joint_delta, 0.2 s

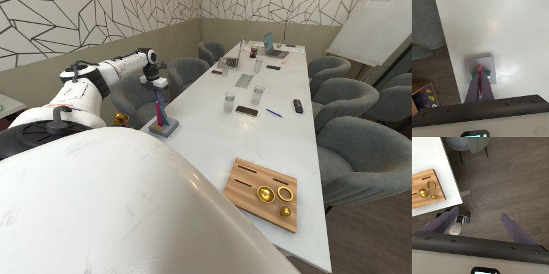R joints 113 58 -94 92 -77 105 -145, 465 -344 343, 0 0 -100, 0 -100 0, 128. L joints 60 79 -59 49 85 -87 -7, 371 714 148, 1 0 -100, 40 -92 0, 7. Torso joints 378. Base. Head 48 47. Camera 123 60 597, 46 51 -73, 75 -67 0

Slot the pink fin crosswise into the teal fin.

L486496498496507515498493 B500500500
